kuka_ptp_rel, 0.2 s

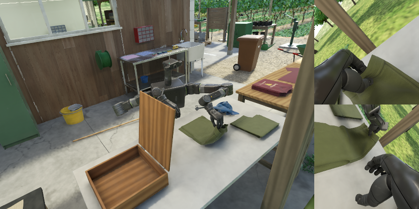R joints 112 50 -69 125 99 -76 26, 386 -94 233, 1 0 -100, 59 81 0, 65, tips 15 7 124, 21 87 125, 4 87 125, -13 87 122, -28 89 109. L joints 109 44 -92 115 49 -89 87, 563 187 148, 22 7 -97, -93 -28 -23, 1, tips 15 -36 125, 19 -53 126, 4 -51 126, -12 -47 122, -27 -49 110. Torso joints 188. Base. Camera 1541 -492 982, -86 21 -47, 29 95 -9

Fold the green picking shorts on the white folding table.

R: GRIP(64.4)
L: PTP_REL {A1 0.06, A2 0.02, A3 -0.11, A4 0.23, A5 -0.40, A6 -0.16, A7 0.06}
L: GRIP(0.4)
SET_base({forward -0.3, left -0.1, turn_left 0.01})
